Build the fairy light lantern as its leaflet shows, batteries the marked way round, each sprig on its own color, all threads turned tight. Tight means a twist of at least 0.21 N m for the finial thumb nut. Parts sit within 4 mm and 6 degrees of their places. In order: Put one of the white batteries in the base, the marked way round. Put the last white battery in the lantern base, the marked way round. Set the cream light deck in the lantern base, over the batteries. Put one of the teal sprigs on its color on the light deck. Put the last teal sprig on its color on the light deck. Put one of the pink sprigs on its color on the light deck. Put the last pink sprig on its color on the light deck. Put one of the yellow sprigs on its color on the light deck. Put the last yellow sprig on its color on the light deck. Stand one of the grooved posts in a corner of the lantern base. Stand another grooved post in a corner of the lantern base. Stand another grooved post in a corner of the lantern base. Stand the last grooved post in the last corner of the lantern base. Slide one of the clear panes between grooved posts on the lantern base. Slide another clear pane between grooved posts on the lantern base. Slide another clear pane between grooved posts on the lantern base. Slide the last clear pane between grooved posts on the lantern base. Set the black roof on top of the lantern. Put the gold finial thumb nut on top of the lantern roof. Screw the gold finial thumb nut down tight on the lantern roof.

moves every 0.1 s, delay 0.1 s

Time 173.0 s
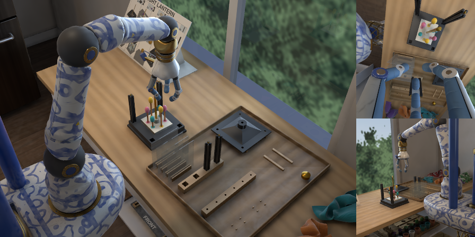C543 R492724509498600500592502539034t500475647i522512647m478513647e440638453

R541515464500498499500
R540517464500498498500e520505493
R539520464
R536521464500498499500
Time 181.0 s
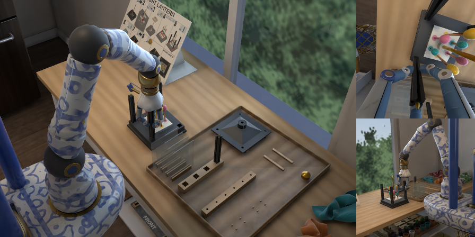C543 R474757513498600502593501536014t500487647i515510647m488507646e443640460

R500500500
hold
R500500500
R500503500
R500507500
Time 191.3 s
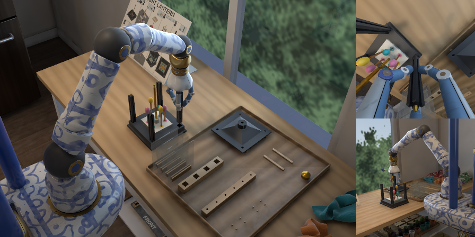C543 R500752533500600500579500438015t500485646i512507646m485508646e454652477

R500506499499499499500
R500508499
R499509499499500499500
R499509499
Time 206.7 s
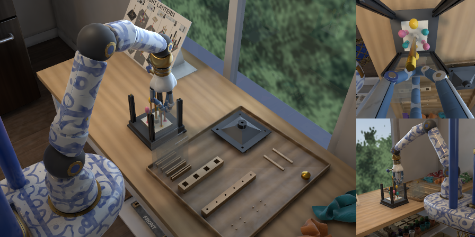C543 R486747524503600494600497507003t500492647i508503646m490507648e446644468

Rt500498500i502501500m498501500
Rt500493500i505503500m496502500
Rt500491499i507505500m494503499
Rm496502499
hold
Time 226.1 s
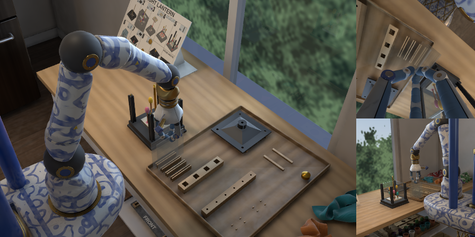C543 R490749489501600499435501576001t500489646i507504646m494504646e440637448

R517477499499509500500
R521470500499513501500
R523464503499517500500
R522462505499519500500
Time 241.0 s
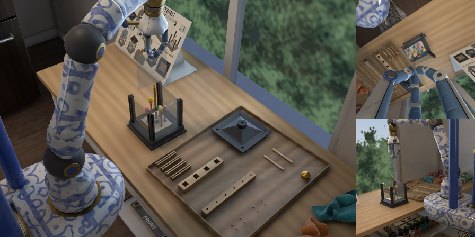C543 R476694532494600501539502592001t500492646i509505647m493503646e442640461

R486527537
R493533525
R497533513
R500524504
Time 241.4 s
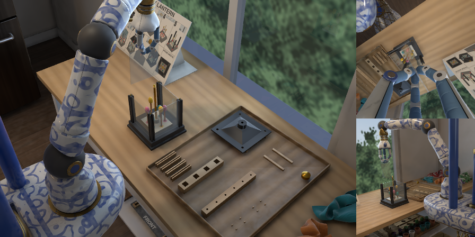C543 R470703548493600500539503592001t500492646i509505647m493503646e446645472

R501514500i488491492m510497495
R501507499
R500503500
hold
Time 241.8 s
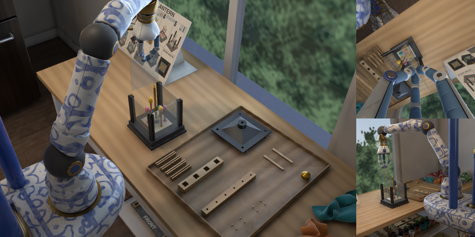C543 R470711549493600501539502592001t500492646i509505647m493503646e447646472

R500500500
hold
hold
R499503500
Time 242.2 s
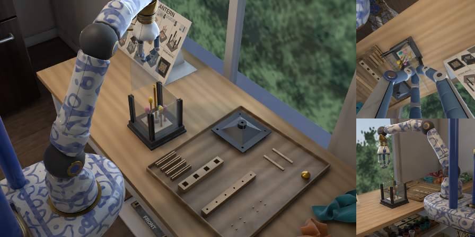C543 R469711549493600501539502592001t500492646i509505647m493503646e447646472

R498506501
R498507502501499500500
R499507501
R500506500i488490492
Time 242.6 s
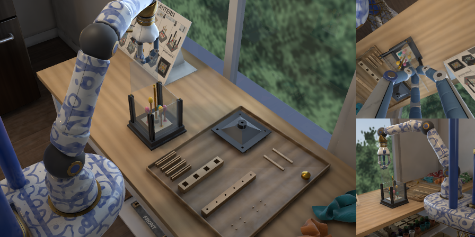C543 R469713549493600501538502592001t500492646i509505647m493503646e447646472

R500506500
R501504501
R502502501
R501501500500500499500
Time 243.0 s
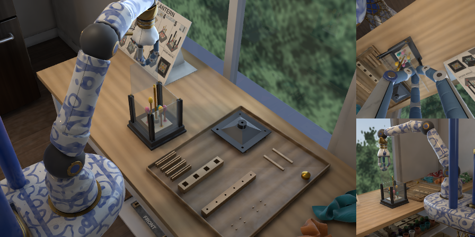C543 R469716550493600502538501592001t500492646i509504647m493503646e447646472

R499502499501500498500
R497503498502500498500
R496503497502500498500
R497502497502500498500
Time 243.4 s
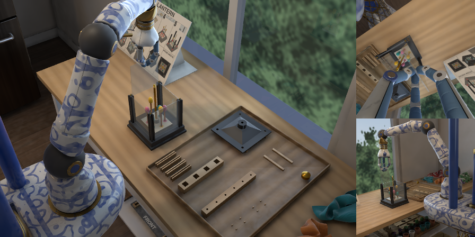C543 R469717549495600503538499592001t500492646i509504647m493503646e446645471

R497501498
hold
hold
hold
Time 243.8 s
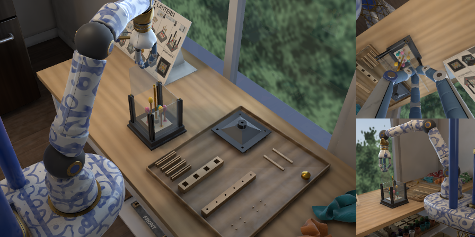C543 R468718549496600505538497592001t500492646i509504647m493503646e445644470

R501504499
R501508499501500500500
R502512499t500507496i487490491m509497495
R501514499501500500500
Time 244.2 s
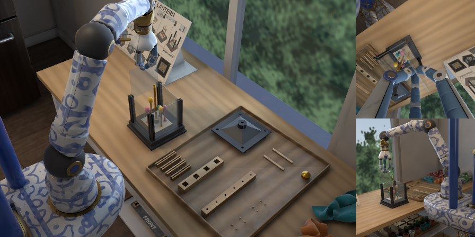C543 R468721548496600505538496592001t500492646i509504647m493503646e445644469

R501520499
R500527499
R500531500
R500532500
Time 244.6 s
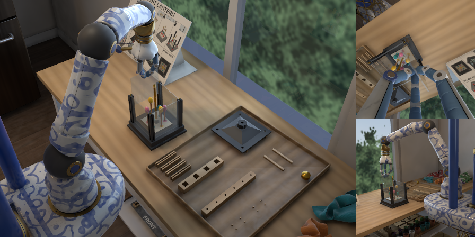C543 R468730548496600506538496592001t500492646i509504647m493502646e446645470

R500530500
R500528499
R500522499
R500517499
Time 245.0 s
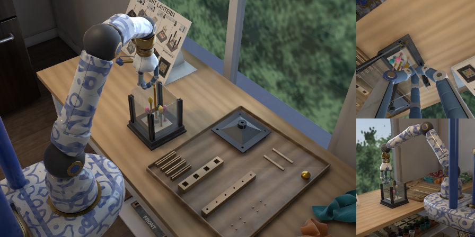C543 R468742548496600506538496592001t500492646i509504647m493502646e449647473

R500512500
R500508500
R500504500
hold
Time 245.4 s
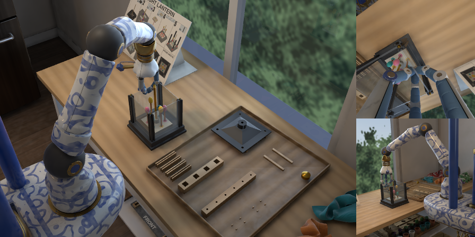C543 R468747548496600506538496592001t500492646i509504647m493502646e450649475

hold
R500500500t500506497i490492493m507498496
Rt500502499i497497498m502499499
Rt500499500i501500500m499500500
Rt500499500i501501500m499501500
Rt500498500i501501500m498501500
Rt500497500i501501500m498502500
Rt500494500i504502499m495504500
Rt500492500i505503499m493505500
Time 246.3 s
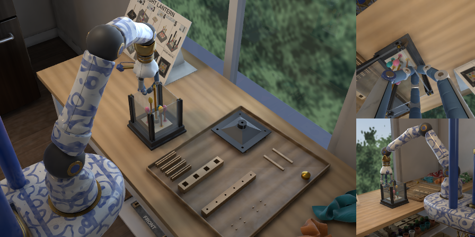C543 R468747548496600506538496592006t500489646i511506648m491503646e450649475

Rt500495500
Ri502502500
hold
hold
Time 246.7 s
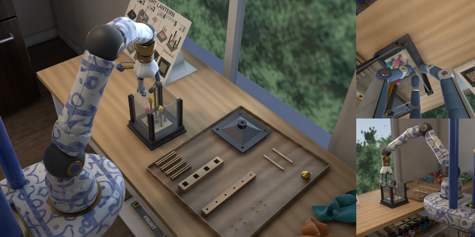C543 R468747548496600506538496592019t500482646i516509647m485508646e450649475

R500495500m500501500
R500490500t500497500i502502500m498502500
R502488501t500491500i507504500m493505500
R505489504t500486500i512507500m488507500
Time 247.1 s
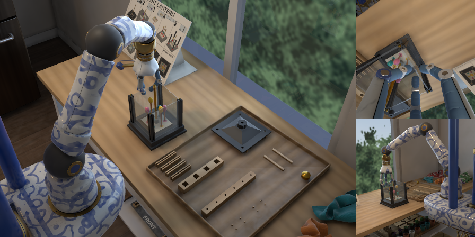C543 R468745548496600506538496592022t500481646i516510647m484509646e450648474

R512488509
R521487514
R533486515
R544487513
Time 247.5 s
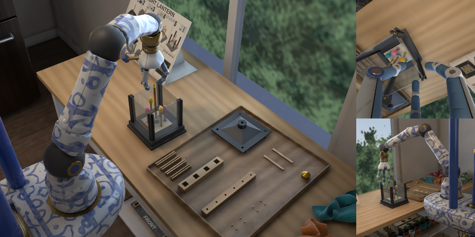C543 R477739553496600506538496592047t500468646i527516647m473516646e453652477

R551492504500499499500
R553498495
R552504486499499499500
R550509480499499498500e523514495
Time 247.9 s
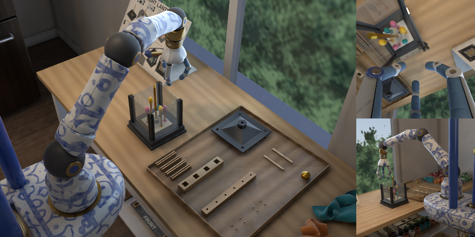C543 R496737553497600505537497593048t500468646i528516647m472516646e460657479

R548514476499498498500e522512491
R546517473
R543519472499499499500
R542520471498499498500
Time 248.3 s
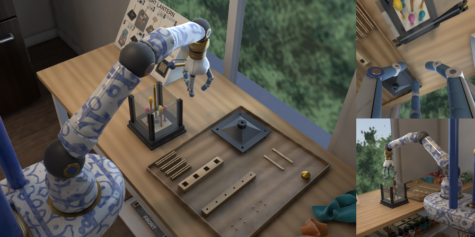C543 R516743542498600503535498594048t500468646i528516647m472516646e469663477

R542521471498499498500
R540522473499499499500
R535520477499499499500
R528518481
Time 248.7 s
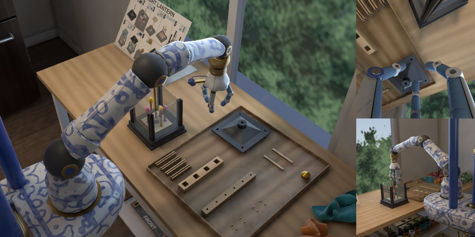C543 R533752530499600501533499594048t500468646i528516647m472516646e478669473

R519513487
R511509493500499499500
R505504497
hold
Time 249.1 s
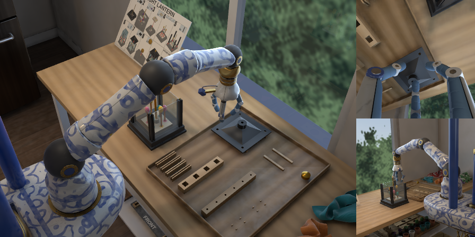C543 R540757525500600500532500595048t500468646i528516647m472516646e482675472

hold
hold
B503499500
B510494500
B519487500
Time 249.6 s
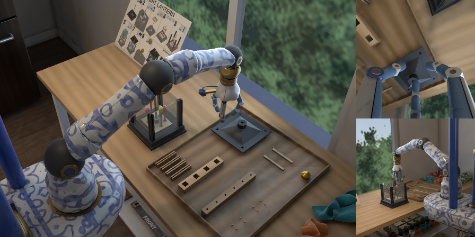C543 R541757525500600500532500595048t500468646i528516647m472516646e482674472

B526482500
B529481500
B526483500
B519487500
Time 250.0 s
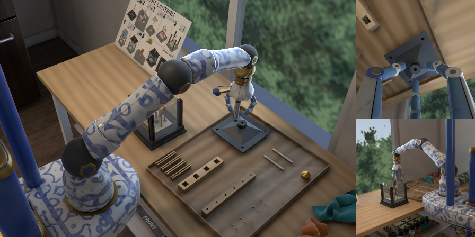C543 R556758526500600500532500595048t500468646i528516647m472516646e497674473

B509494500
hold
hold
hold
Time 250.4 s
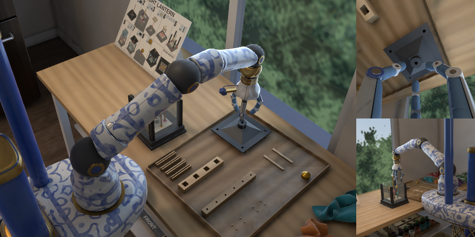C543 R558757526500600500532500595048t500468646i528516647m472516646e500675473

hold
R500501500
R500504500
R501512500
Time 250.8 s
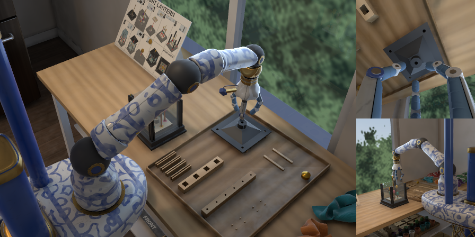C543 R558758526500600500532500595048t500468646i528516647m472516646e500675473

R502517500
R502516500
R501511499
R500505499
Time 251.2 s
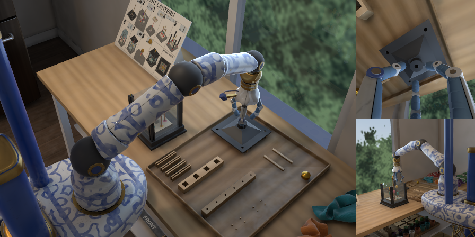C543 R559764526500600500532500595048t500468646i528516647m472516646e501677474

hold
R500500500
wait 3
R500503500500501500500
R499506501
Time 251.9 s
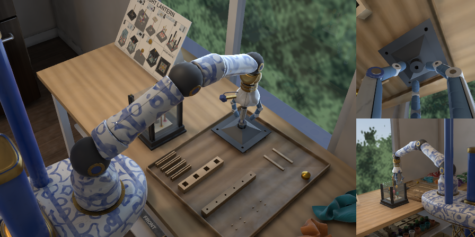C543 R559765526500600500532500595048t500468646i528516647m472516646e502678474

R499510501500501500500
R499512501
R499512501
R500509500
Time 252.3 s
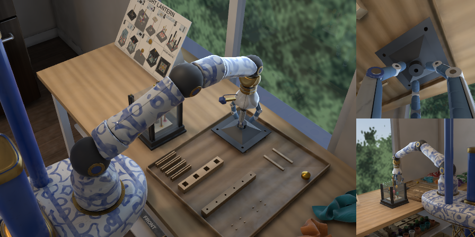C543 R558769527500600500533500594048t500468646i528516647m472516646e502679475

R500504500
hold
hold
Rt500503500i497498500m502499500
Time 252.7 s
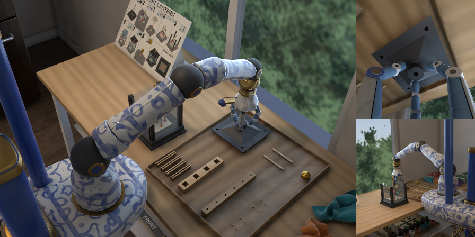C543 R558771527500600500533500594048t500468646i528516647m472516646e503680475

Rt500505500i495497500m504498500
hold
Rt500505500i495497500m504498500
Rt500505500i495497500m504498500
Rt500505500i495497500m504498500
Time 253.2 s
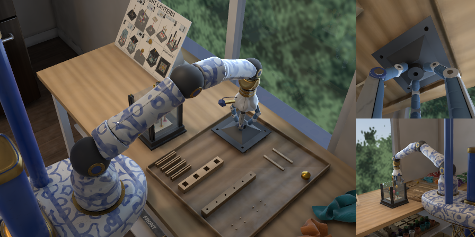C543 R558771527500600500533500594038t500473646i523513647m476514646e502680475

Rt500505500i495497500m504498500
Rt500500501i500500499m504498500
Rt500499500m504498500
Rm504497500
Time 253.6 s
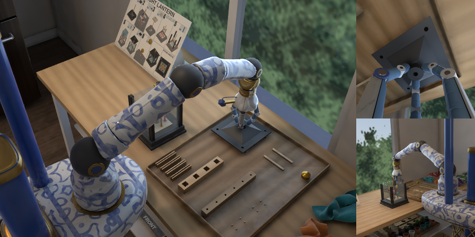C543 R558771527500600500533500594031t500477647i521512647m481512646e502680475

Rt500507497i491495497m505497497
Rt500511496i486492495m509494495
Ri488493496
Rt500510496i487492494m510494495
Rt500512496i486491493m512493494
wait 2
R500495500t500511495i486490493
R500490500
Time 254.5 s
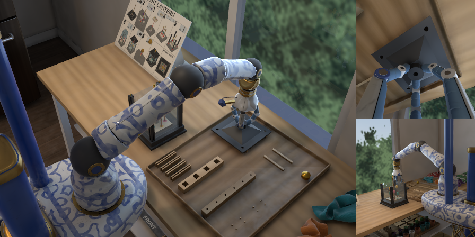C543 R558771527500600500533500594027t500479647i519512646m482511646e502680475

R498486501t500512495i485490493m513492494
R495482502m513492493
R490474504t500513494i483489491m515491492
R484465506500501500500t500515493i481488489m516490491
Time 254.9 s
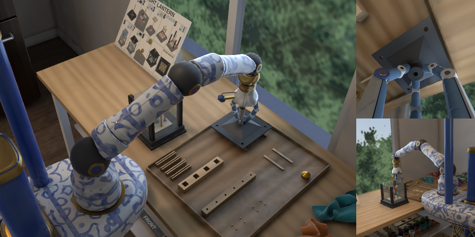C543 R557765527500600500533500594027t500478647i519512647m482511646e501677475

R477458508t500516493i480487489m517490491
R472454510499501500500
R469453510
R466454510500501501500
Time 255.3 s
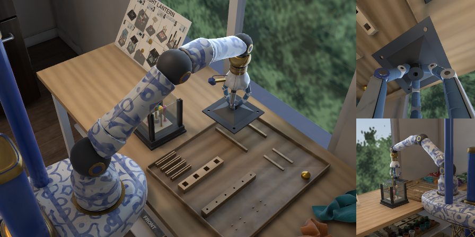C543 R547747531501600500535500594027t500479647i518512646m483511646e494667474

R463456510500501501500
R460458509500501501500
R457462509500501501500
R455464508500502501500
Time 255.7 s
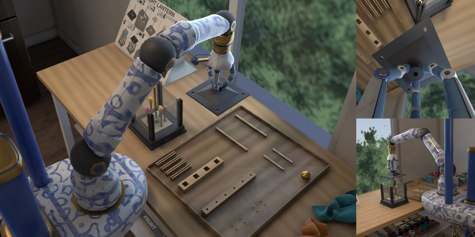C543 R529728536500600501536499593027t500479647i518512646m483511646e480654472

R452468507
R449472506
R447477504500501501500
R446481502
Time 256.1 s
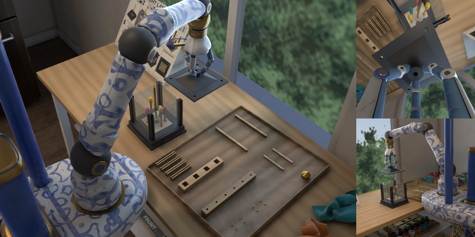C543 R511717539500600501538499593027t500479647i518512646m483511646e471647469

R444486499499501501500
R445491496
R451496494
R459499492
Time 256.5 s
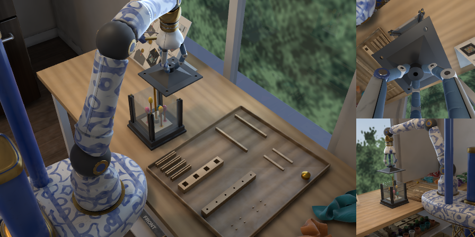C543 R489713538500600501539499592027t500479647i518512646m483511646e459640464

R472502493
R483505495
R493508498
R498508499
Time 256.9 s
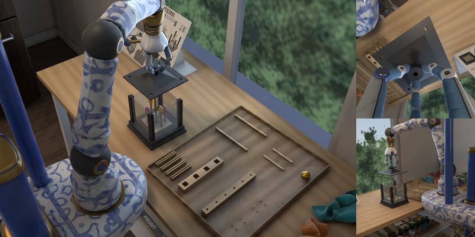C543 R478715536500600501539500592027t500479647i518512646m483511646e452638460

R500505500500501500500
R500502500
hold
hold
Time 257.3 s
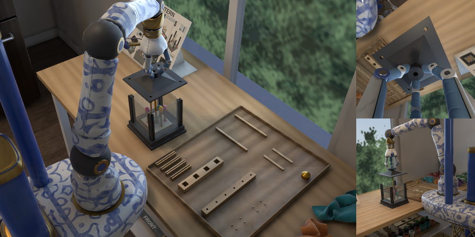C543 R478717536500600500540500592027t500479647i518512646m483511646e452638460

hold
R500502500t499516493i480487489m516489492
R500505500500501501500
R499507499
R499507499500501501500
